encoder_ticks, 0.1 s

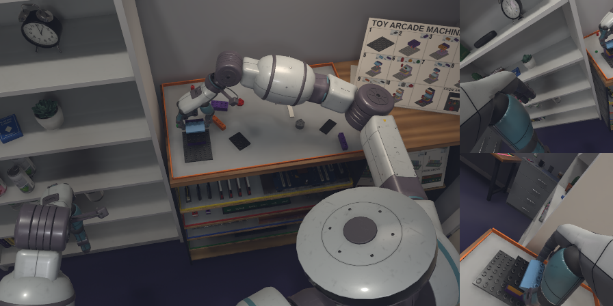R joints 124 29 -76 86 97 -65 -16, 825 46 87, 1 2 -100, 33 95 2, 36, tips 22 19 153, 21 96 154, 9 56 78. L joints 52 91 22 120 91 -90 31, 561 473 275, 0 0 -100, -100 0 0, 119, tips 21 14 152, 30 -130 154, 6 -130 154. Torso joints 270. Camera 28 340 1183, 49 -26 -83, -47 -88 0
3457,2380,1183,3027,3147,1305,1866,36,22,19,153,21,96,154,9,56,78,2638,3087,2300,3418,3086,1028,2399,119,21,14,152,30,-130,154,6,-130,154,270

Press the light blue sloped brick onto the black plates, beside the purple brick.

3454,2380,1182,3027,3144,1307,1865,21,25,53,145,26,62,147,9,56,78,2638,3087,2300,3418,3086,1028,2399,119,21,14,152,30,-130,154,6,-130,154,270
